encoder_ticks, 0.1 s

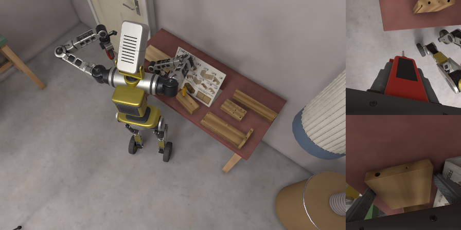R joints 74 12 -116 95 81 -89 -157, 302 -98 19, -19 -43 -88, 91 -41 0, 110. L joints 97 76 -76 130 105 -104 14, 308 284 311, 0 0 -100, -68 -73 0, 42. Torso joints 474. Base. Camera -656 -424 1580, 42 11 -90, 23 -97 -2
2888,2180,730,3131,2972,1031,264,110,3153,2911,1178,3532,3245,862,2205,42,474,0,0,2048

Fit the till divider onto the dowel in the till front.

2888,2182,731,3131,2973,1031,265,75,3154,2910,1179,3532,3247,860,2206,32,474,0,0,2048
